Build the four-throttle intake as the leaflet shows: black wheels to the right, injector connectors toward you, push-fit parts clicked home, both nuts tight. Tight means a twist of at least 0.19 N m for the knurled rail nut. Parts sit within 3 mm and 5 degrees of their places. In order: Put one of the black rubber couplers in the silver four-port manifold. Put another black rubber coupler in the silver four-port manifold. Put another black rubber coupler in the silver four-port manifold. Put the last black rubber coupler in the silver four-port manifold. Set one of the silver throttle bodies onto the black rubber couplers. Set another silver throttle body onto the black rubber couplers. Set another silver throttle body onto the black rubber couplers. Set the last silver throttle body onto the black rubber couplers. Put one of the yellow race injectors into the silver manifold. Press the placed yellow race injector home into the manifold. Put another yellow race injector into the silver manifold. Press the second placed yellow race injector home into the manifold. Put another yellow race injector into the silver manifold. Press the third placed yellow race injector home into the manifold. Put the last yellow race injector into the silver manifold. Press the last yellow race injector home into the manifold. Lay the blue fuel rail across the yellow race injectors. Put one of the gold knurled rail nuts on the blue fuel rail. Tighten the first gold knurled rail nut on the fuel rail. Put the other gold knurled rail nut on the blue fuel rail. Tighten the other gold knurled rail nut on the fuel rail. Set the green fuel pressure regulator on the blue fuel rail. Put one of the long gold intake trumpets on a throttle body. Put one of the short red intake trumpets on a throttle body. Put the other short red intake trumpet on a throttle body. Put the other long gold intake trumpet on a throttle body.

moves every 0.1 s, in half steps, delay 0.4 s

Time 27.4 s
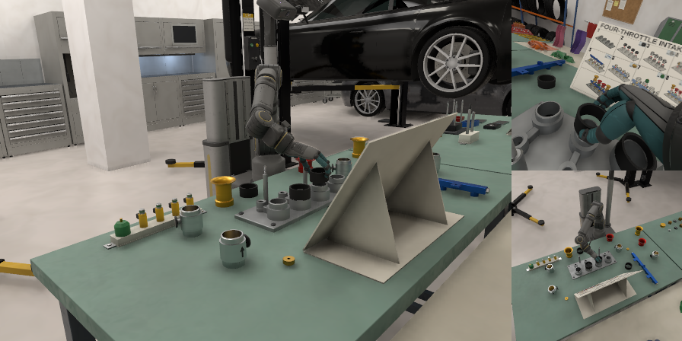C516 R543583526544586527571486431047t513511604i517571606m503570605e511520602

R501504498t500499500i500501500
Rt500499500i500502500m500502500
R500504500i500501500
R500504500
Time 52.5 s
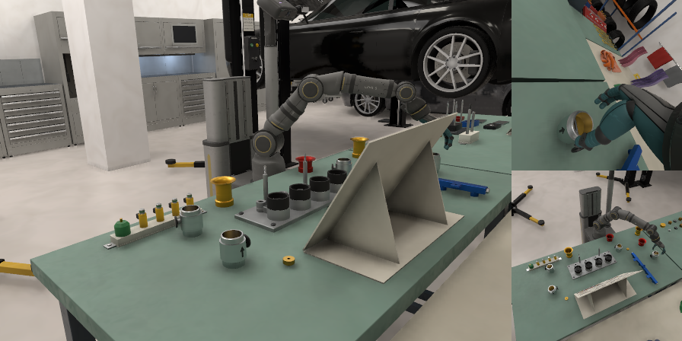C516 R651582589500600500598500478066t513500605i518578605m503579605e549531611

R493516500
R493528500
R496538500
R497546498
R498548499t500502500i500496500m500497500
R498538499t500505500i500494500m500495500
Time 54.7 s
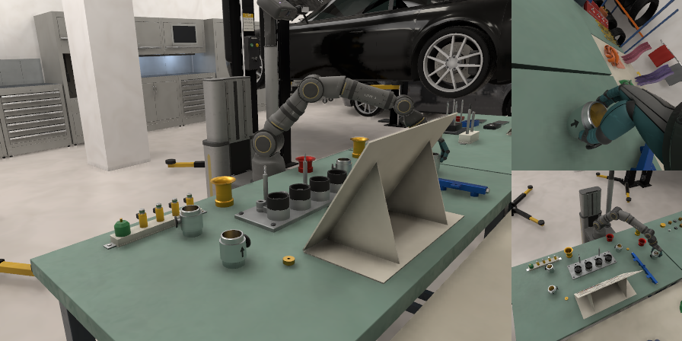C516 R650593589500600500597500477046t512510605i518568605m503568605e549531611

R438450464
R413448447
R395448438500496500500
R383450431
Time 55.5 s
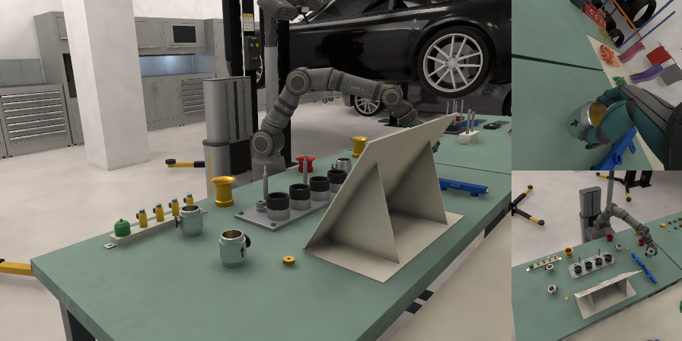C516 R638584582500600500598500478046t513510605i518568605m503568605e539525610

R376458427500494500500
R374462426500494500500
R372466425502494501500
R372472425502494501500
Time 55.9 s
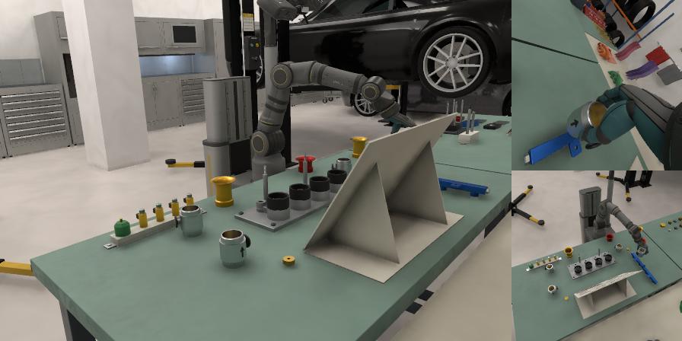C516 R617576569500600500598500481046t513510605i518568605m503568605e526519612

R371478424500494500500
R371486424500494500500
R371490424500494500500
R371496424501494503500
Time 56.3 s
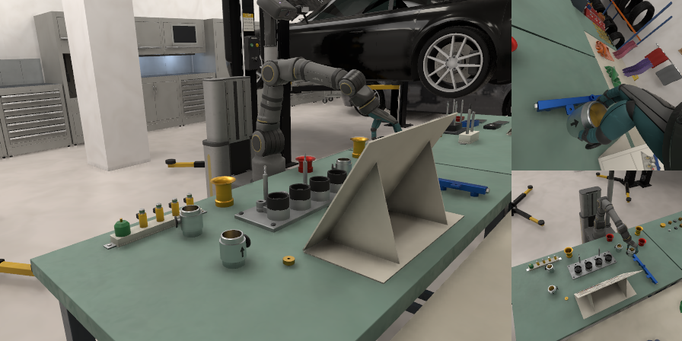C516 R597571558500600500599500484046t513510605i518568605m502568605e518517616

R371498424501494503500
R371498424t502538488
R372500425500496500500
R381502430500496500500
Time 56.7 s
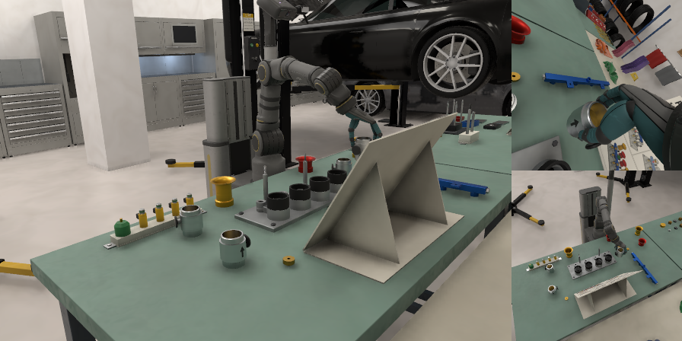C516 R577568546501600500599499488046t513510605i518568605m502568605e515516616

R393508437
R419516452
R443524467
R469520482
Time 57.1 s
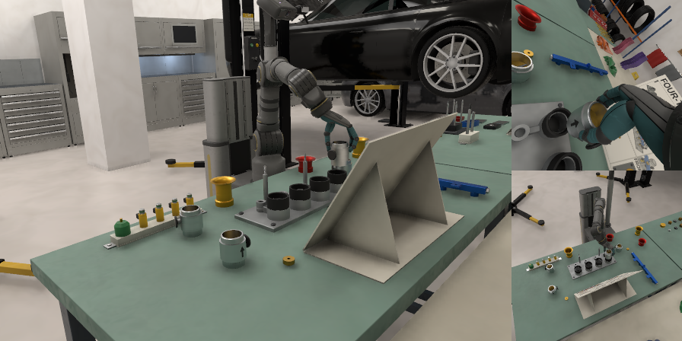C516 R557568534500600500600500490046t512510605i518568605m502568605e513517611

R484512491
hold
hold
hold
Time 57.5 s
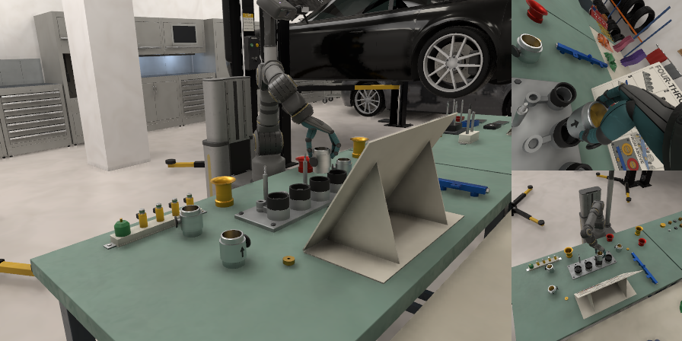C516 R544571527500600500600500492046t512510605i518568605m502568605e512519604

hold
hold
hold
R503500499
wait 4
R500502500500498500500
R502508501
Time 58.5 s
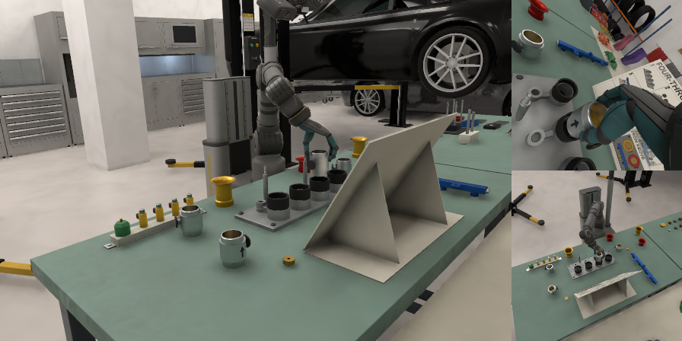C516 R543573526500600500600500491046t512510605i518568605m502568605e512519603

R503512499
R503514499
R503514499
R500514500
R500512500
R500512500
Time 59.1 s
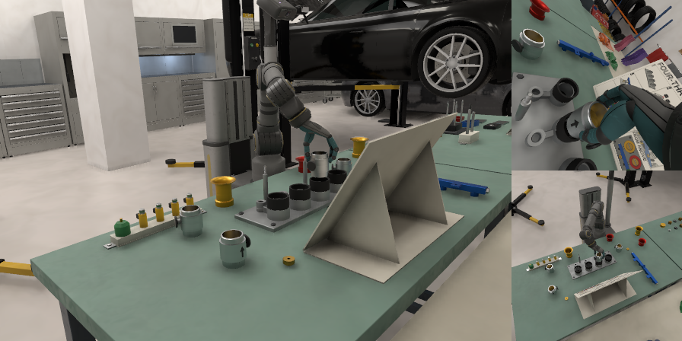C516 R543574527500600500600500492046t512510605i518568605m502568605e512520603

R501512498
R501514498t504538488m502485497
R500514500
R500514500
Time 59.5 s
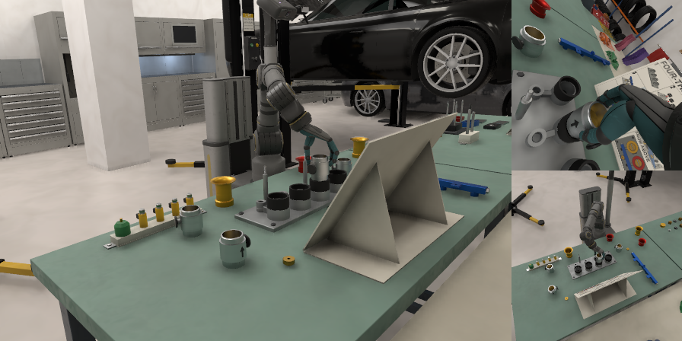C516 R543576527500600500600500492046t512510605i518568605m502568605e512520603

R500512500
R500512500
R500514500
R500518500
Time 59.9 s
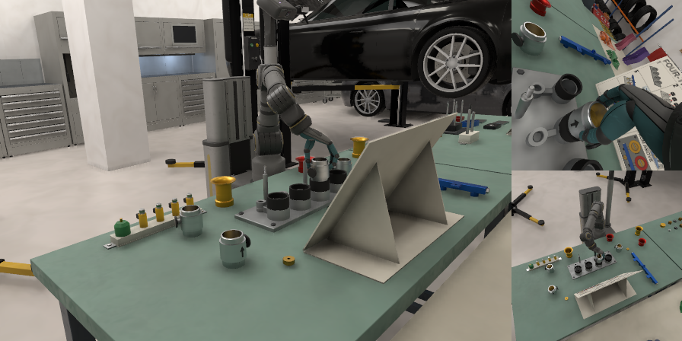C516 R544578526500600500600500492046t512510605i518568605m504568605e512520602

R500522500
R500526500t505539488
R500530500
R501500498500500500500
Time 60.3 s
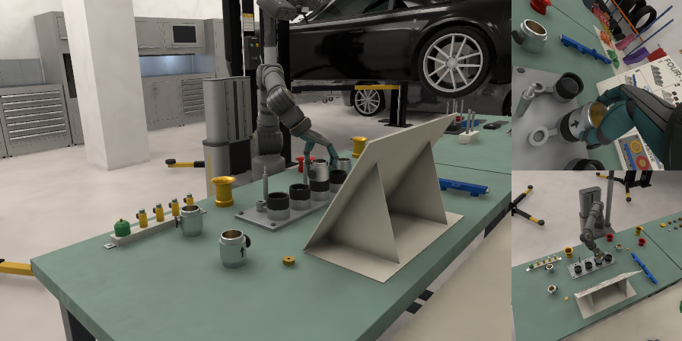C516 R543579526500600499600500492047t512509604i518568605m504568605e512520602

R501496498502500501500
R501498498
hold
hold
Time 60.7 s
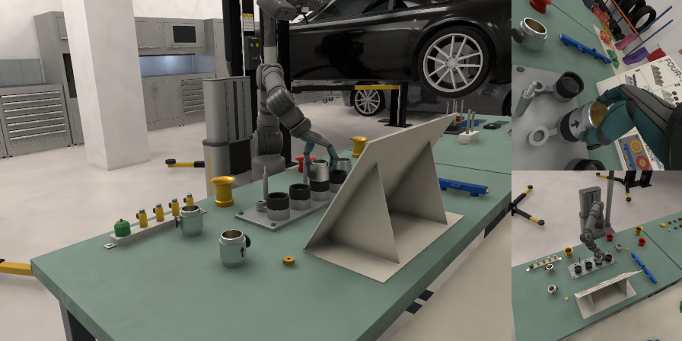C516 R544580526501600499600499492046t511509604i518567605m504568605e512520602

hold
R499496502502500501500
R499492502
hold
hold
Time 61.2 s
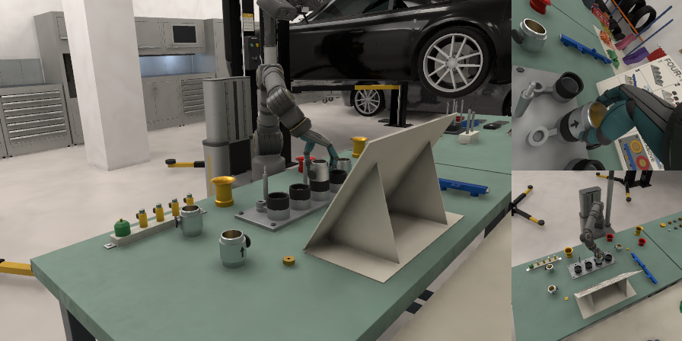C516 R544580526501600499600499492046t512509604i518567605m504568605e512520602

hold
R502496501t503530493i499480496m500489497
R502498501t501511499i500493499m500496499
Rt500499500i500501500m500501500
Rt500499500
R500496500t500499500i500502500m500502500
R500494500t500499500i500502500m500502500
R500482500t501495499i500506500m500506500
R500468500t501491499i500511500m500511500
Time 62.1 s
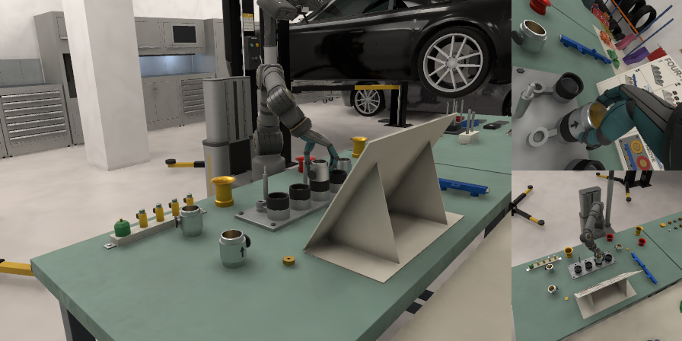C516 R544580526500600500600500492050t511506604i518569605m503569605e512520602

R500450500t501494500i500508500m500508500
R500440500t501498501i499503500m500503500
R500450500
hold
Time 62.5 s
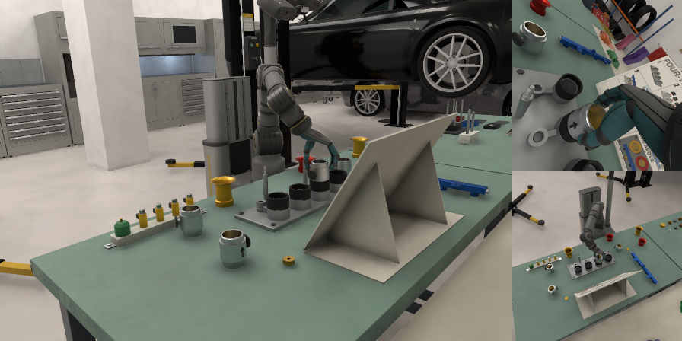C516 R544578526500600500600500492057t512504604i518573605m503573605e512520602

hold
Rt500501500
hold
hold
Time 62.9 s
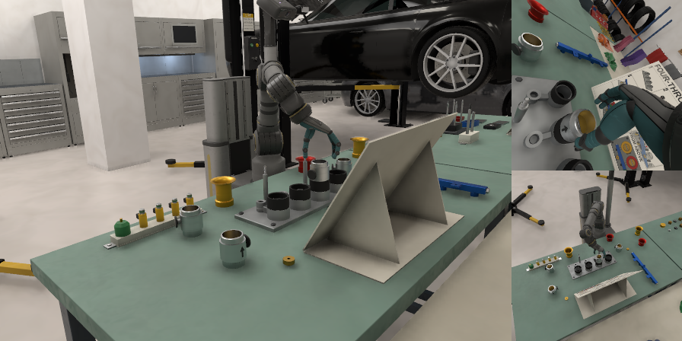C516 R544570527500600500600500492067t513499605i518578605m503578606e512519603

R500488500
R500474500
R500458500
R501454498
R501464498
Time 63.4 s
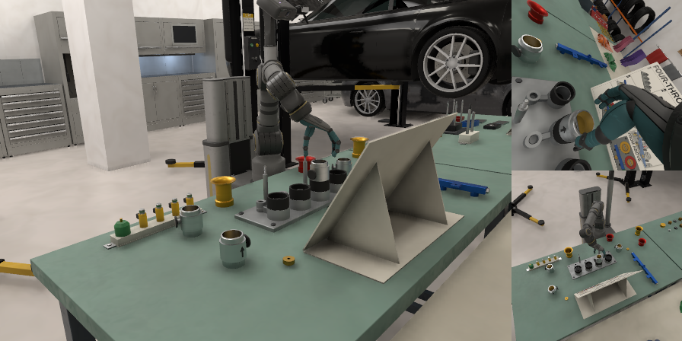C516 R544569527500600500600500492065t513501605i517578605m503578606e512519603

hold
hold
hold
hold
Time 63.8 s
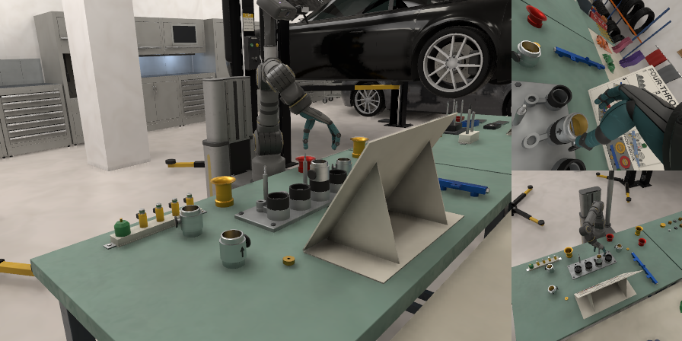C516 R544563527500600500600500492065t513501605i517578605m503578606e512519603

hold
B499494500
B497483500
B495471500
B493461501
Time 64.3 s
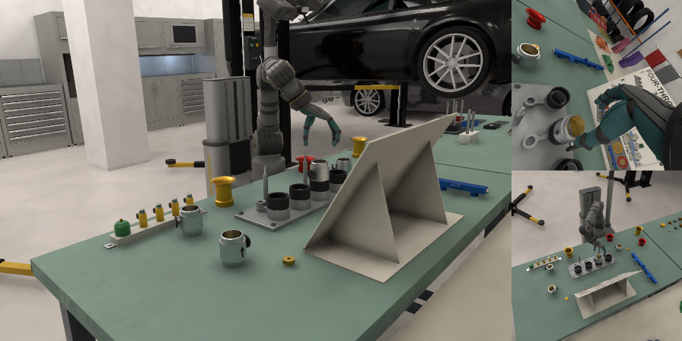C516 R544561527500600500600500492065t513501605i517578605m503578606e512520603

B492452501
B490444501
B489438501
B489435501
